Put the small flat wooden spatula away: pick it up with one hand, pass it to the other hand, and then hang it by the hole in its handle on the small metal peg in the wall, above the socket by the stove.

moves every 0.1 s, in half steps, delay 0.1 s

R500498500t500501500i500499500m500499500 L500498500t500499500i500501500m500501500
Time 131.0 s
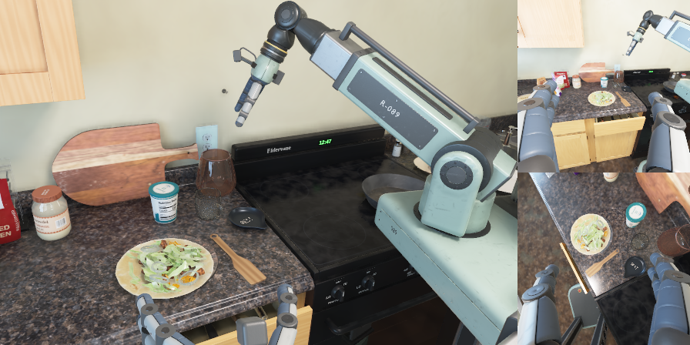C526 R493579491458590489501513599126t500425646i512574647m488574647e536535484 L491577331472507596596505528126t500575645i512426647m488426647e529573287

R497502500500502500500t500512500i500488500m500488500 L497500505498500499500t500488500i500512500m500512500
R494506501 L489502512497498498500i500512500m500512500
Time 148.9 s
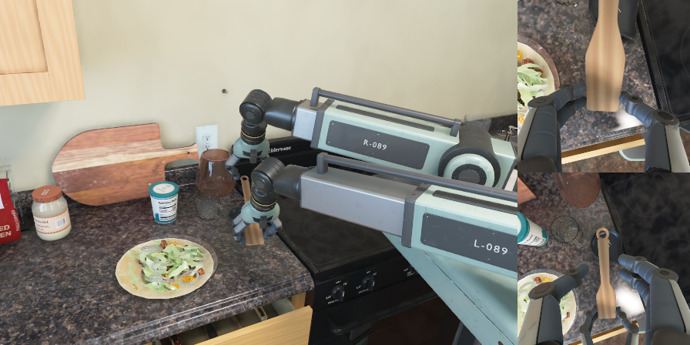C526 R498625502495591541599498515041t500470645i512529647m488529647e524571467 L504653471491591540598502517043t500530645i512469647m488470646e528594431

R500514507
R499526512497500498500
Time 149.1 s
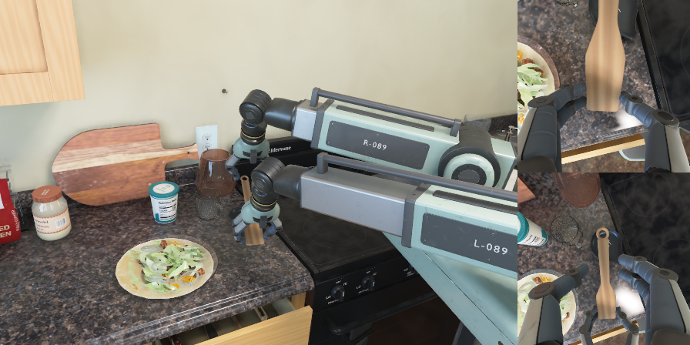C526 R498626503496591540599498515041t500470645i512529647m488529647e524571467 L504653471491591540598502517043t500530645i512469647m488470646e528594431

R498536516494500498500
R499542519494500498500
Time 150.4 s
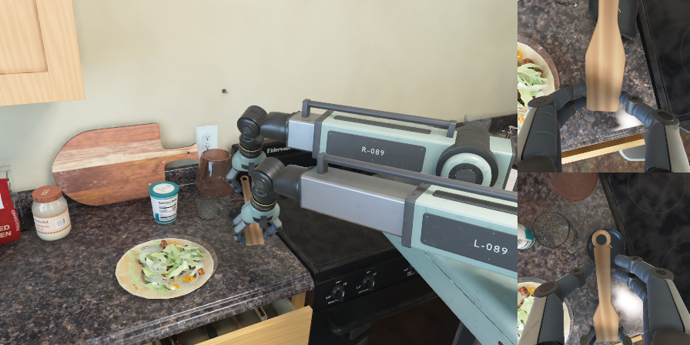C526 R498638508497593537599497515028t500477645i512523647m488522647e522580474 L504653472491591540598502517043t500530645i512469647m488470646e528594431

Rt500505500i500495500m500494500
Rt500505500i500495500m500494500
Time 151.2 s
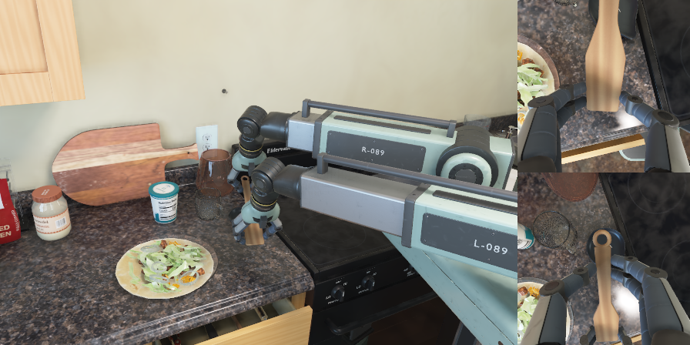C526 R498638508497593537599497515018t500482646i512518647m488517647e522580474 L504653472491591540599502517043t500530645i512469647m488470646e528594431

Rt500511496i500491497m500490497
Ri500492497
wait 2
Rt500515494i500489496m500487495 Lt500492498i500507499m500506499
Rt500516493i500488496 Lt500501500i500501500m500501500
Rm500486495 Lt500502500i500498500m500498500
Rt500516493 Lt500504500i500496500m500496500
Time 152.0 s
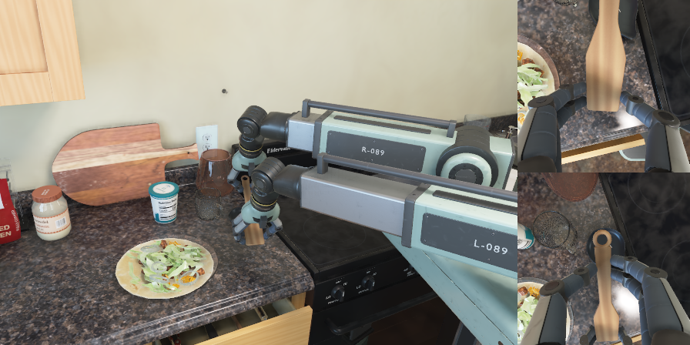C526 R498638508497593537599497515016t500483645i512517646m488516647e522580474 L504653472491591540599502517045t500532645i512469647m488469646e528594431

Lt500510500i500489500m500489500
Lt500521500i500480500m500479500
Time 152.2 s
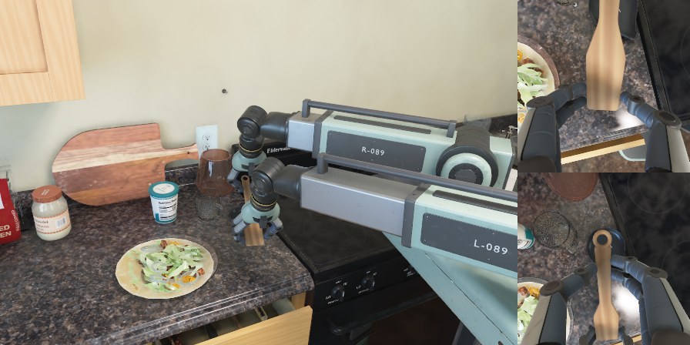C526 R498638508497593537599497515016t500483645i512517646m488516647e522580474 L504653472491591540598502517049t500533645i512467647m488467646e528594431

Lt500517500i500484500m500484500
hold
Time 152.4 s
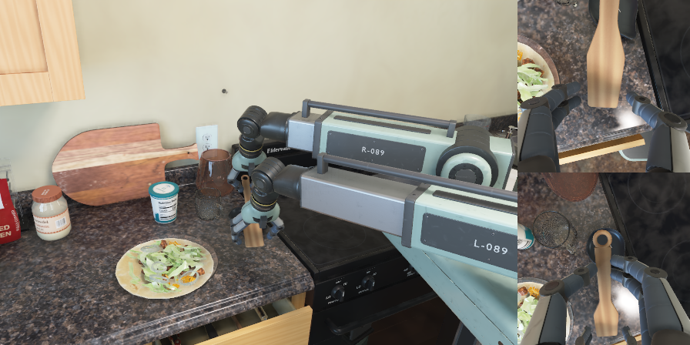C526 R498638508497593537599497515016t500483645i512517646m488516647e522580474 L504653472491591540598502517074t500546646i512455647m488455647e528594431

hold
hold
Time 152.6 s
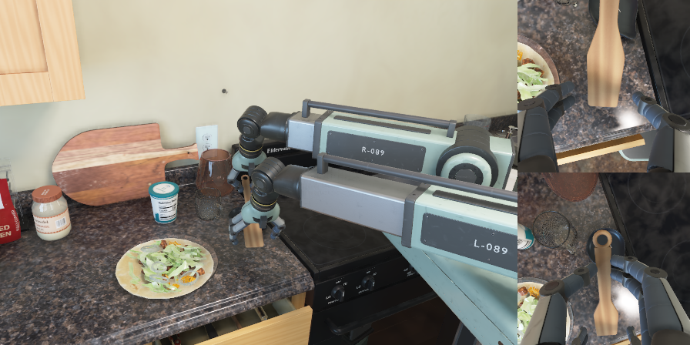C526 R498638508497593537599497515016t500483645i512517646m488516647e522580474 L504653471491591540598502517084t500551645i512450647m488450646e528594431

hold
hold
hold
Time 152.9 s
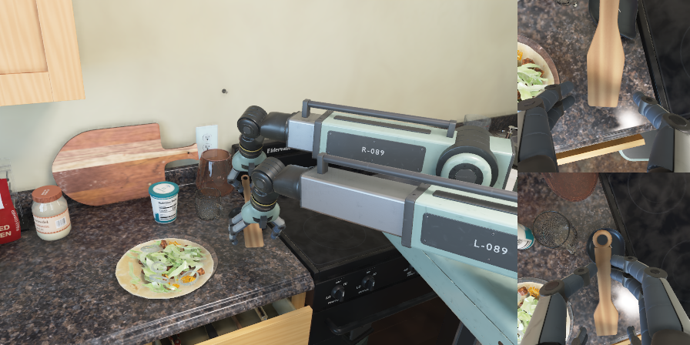C526 R498638508497593537599497515016t500483645i512517646m488516647e522580474 L504653471491591540598502517085t500552645i512449647m488450646e528594431

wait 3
L501496496
L501492488
R500496503 L503486475
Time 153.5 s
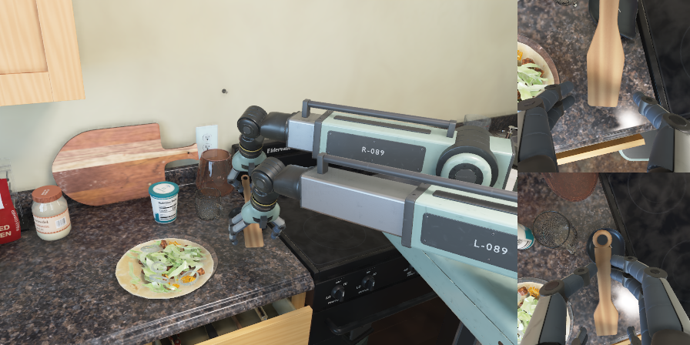C526 R498638508497593537599497515016t500483645i512517646m488516647e522580474 L504653471491591540598502517085t500552645i512449647m488450646e528594431

R498492513 L503478458
R490486525499498502500 L498470440500496500500
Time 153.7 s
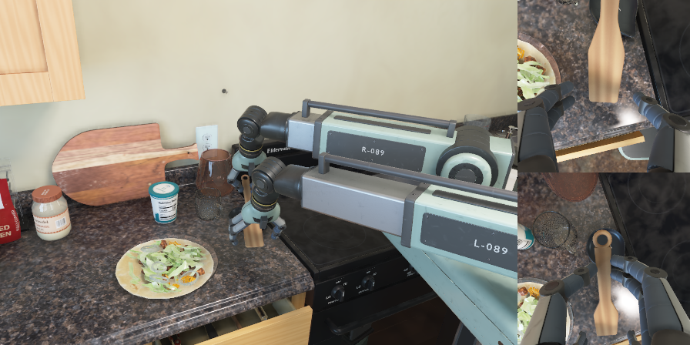C526 R498638508497593537599497515016t500483645i512517646m488516647e522580474 L504652469491591540598502517085t500552645i512449647m488450646e528593429

R476480537497492505500 L490468424502494501500
R460480533495482511500 L478470416500490503500
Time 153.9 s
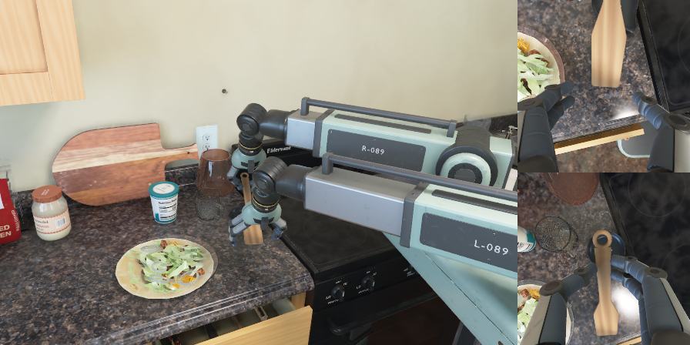C526 R497637511496593537599498516016t500483645i512517646m488516647e521580476 L504649464491591540598502518085t500552645i512449647m488450646e529591425

R446486514495472518500 L470474415500488503500
R437492492495466521500 L462478415500484503500
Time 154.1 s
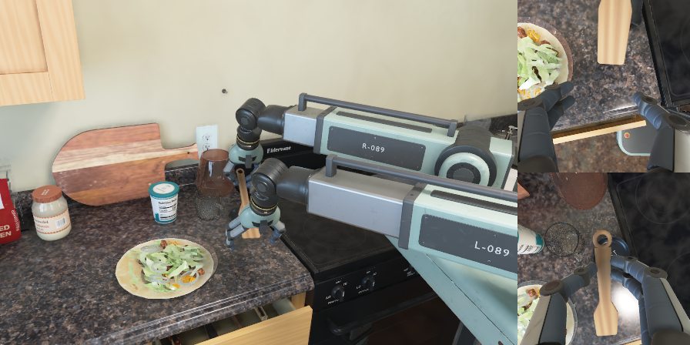C526 R494636514493593535598500520016t500483645i512517646m488516647e520578480 L502647458489591540598503520085t500552645i512449647m488450646e529589419

R433494480497462525500 L460482415502482501500
R430492478499462526500 L461484413502482501500
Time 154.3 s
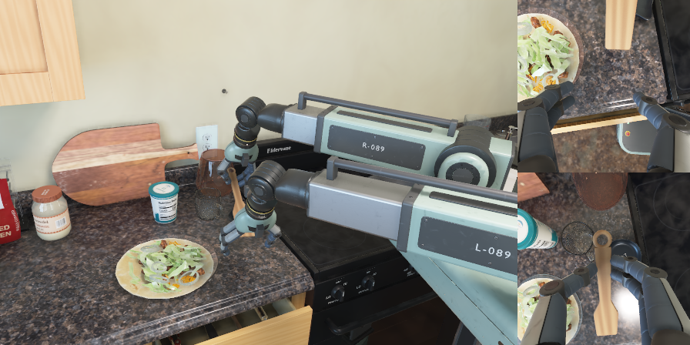C526 R489635514484593533595506529016t500483645i512517646m488516647e520578481 L499645451487591540597503524085t500552645i512449647m488450646e528587413

R432486479499462529500 L463484413502484501500
R432480482501464530500 L468484416500484503500
